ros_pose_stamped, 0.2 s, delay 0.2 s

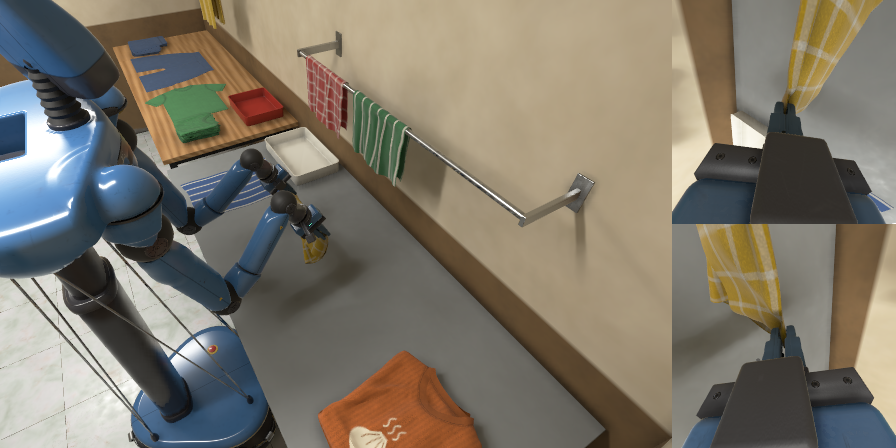R 554 -112 216, 55 0 -83, 83 0 55, 9. L 553 135 216, 55 0 -83, -83 -1 -55, 4. Base. Camera 149 -913 1133, 35 62 -70, 87 -50 -1
right_pose: {position: {x: 0.5542, y: -0.1117, z: 0.2163}, orientation: {x: 0.678, y: 0.676, z: 0.205, w: 0.204}}
right_gripper: {position: 0.0090}
left_pose: {position: {x: 0.5534, y: 0.1354, z: 0.2163}, orientation: {x: -0.679, y: 0.675, z: -0.205, w: 0.202}}
left_gripper: {position: 0.0038}
base: {forward: 0.0000, left: 0.0000, turn_left: 0.000}

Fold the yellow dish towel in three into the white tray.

right_pose: {position: {x: 0.5541, y: -0.1117, z: 0.2161}, orientation: {x: 0.678, y: 0.676, z: 0.204, w: 0.203}}
right_gripper: {position: 0.0046}
left_pose: {position: {x: 0.5535, y: 0.1355, z: 0.2162}, orientation: {x: -0.679, y: 0.675, z: -0.205, w: 0.203}}
left_gripper: {position: 0.0052}
base: {forward: 0.0001, left: 0.0000, turn_left: 0.000}
